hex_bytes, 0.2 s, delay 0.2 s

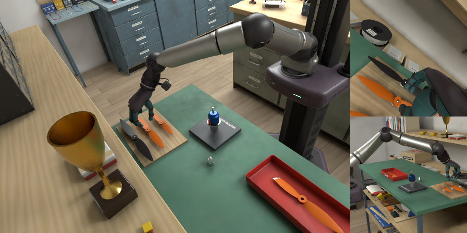R -220 629 694, 0 100 0, -83 0 -56, 32, tips 15 23 124, 24 70 126, 7 70 126, -10 40 66, -21 39 59. Camera 711, -10 67 74, 99 15 0

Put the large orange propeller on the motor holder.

7F77FD8EE80380081CCA08078397F37FA7E07FA7F97E07F3800800800800800800
